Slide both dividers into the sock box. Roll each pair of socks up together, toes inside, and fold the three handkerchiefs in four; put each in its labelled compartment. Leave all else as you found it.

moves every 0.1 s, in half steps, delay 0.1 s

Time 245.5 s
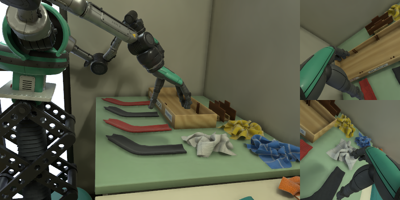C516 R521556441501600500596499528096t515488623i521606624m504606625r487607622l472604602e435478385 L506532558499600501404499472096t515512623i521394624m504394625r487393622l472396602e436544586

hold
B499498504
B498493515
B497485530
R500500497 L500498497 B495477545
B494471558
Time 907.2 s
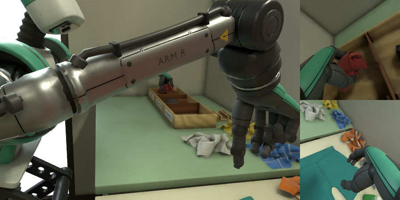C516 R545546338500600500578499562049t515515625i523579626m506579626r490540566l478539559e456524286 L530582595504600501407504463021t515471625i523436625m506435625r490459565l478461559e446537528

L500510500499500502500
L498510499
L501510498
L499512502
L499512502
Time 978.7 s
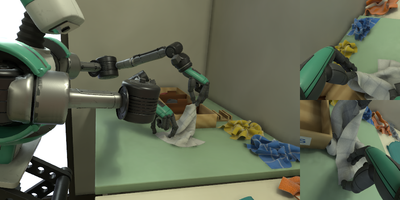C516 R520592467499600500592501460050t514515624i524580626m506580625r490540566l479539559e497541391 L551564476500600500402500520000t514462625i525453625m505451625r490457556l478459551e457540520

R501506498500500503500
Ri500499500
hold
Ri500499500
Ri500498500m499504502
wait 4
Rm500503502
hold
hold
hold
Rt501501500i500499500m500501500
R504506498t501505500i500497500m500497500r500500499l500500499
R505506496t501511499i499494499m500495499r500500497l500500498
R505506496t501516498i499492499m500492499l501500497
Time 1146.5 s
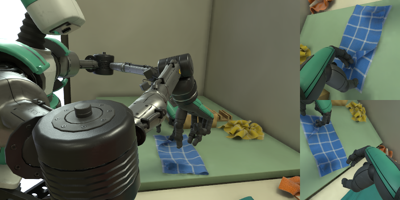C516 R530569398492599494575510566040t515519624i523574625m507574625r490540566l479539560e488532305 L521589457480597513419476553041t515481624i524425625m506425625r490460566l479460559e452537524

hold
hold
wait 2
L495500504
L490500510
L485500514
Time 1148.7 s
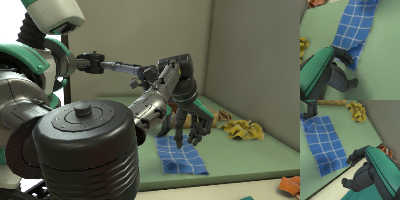C516 R530569398492599494575510566040t515519624i523574625m507574625r490540566l479539560e488532305 L510590467479597513419475554041t515481624i524425625m506425625r490460566l479460559e439537531

L485494514
L487486510
L491484508
L494482505500502500500
L504480491500508497500
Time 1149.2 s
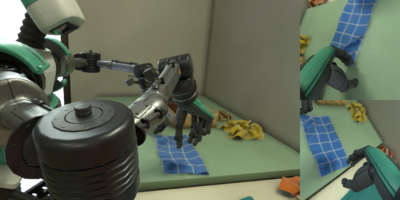C516 R530569398492599494575510566040t515519624i523574625m507574625r490540566l479539560e488532305 L507588470479597513420475554041t515481624i524425625m506425625r490460566l479460559e435536533

L518478476496516495500e520492493
L525478466495522494500e531492488
L526478465494524495500
L525478463494522495500
L526476465495522494500
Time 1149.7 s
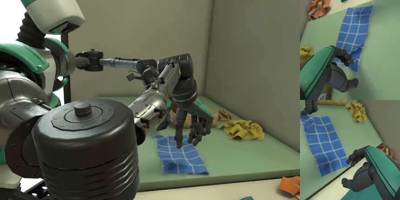C516 R530569398492599494575510566040t515519624i523574625m507574625r490540566l479539559e488532305 L511583465485598513427480565041t515481624i524425625m506425625r490460566l479460559e440534531

L527476467495522494500
L524480468496522495500
L515486479498514496500
hold
L500498500498500499500
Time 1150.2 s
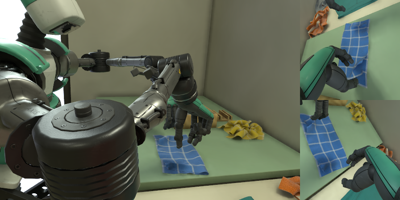C516 R530569398492599494575510566040t515519624i523574625m507574625r490540566l479539560e488532305 L517578457491599512439485578041t515481624i524425625m506425625r490460566l479460559e447534527

hold
hold
L503512492497510498500
L506524485491520496500
L507532480488526493500
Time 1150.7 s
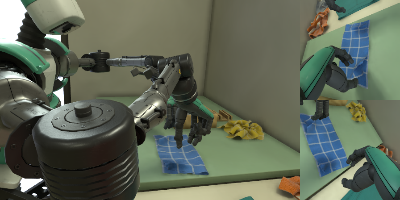C516 R530569398492599494575510566040t515519624i523574625m507574625r490540566l479539559e488532305 L518579456492599511440487579041t515481624i524425625m506425625r490460566l479460559e447535528

L507532480488526493500
L507532480488526493500
L509530482488524493500
L506524489492516494500
L501520496
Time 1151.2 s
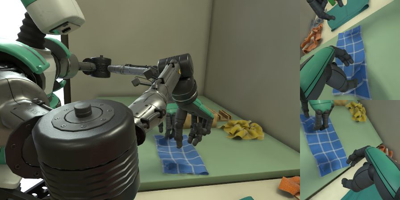C516 R530569398492599494575510566040t515519624i523574625m507574625r490540566l479539560e488532305 L520587451499600501459499591041t515481624i524425625m506425625r490460566l479460559e449541526

L500516500
L498516499
L500514500
L500514500e501498498
hold
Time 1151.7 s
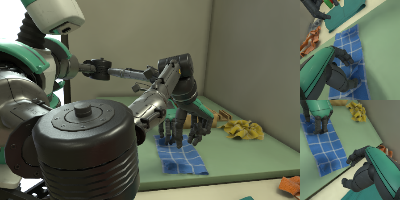C516 R530569398492599494575510566040t515519624i523574625m507574625r490540566l479539560e488532305 L520591450500600500462500592041t515481624i524425625m506425625r490460566l479460559e449543526

hold
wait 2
L500500500
L500502500
L497504500
L497504500
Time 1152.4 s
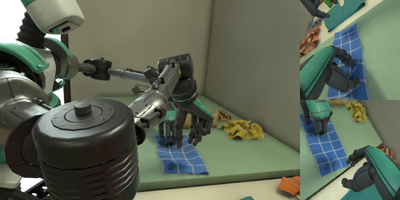C516 R530569398492599494575510566040t515519624i523574625m507574625r490540566l479539560e488532305 L520593450500600500462500592041t515481624i524425625m506425625r490460566l479460559e449543526

hold
L500504500t501501500i500499500
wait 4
Lt501501501
L500504500502500501500t502501501
hold
hold
L499504502t501504500i500496500m500497500
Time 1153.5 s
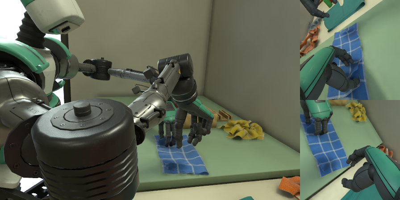C516 R530569398492599494575510566040t515519624i523574625m507574625r490540566l479539559e488532305 L520593450500600501462500592042t515482625i524425625m506425625r490460566l479460559e449543525

L498504503t501505500
L496504505t501507500i500494501m500495501
L495504506t501507500i500495501m500495501
L495504506t501508500i500493500m500493500
L496504505i500494500
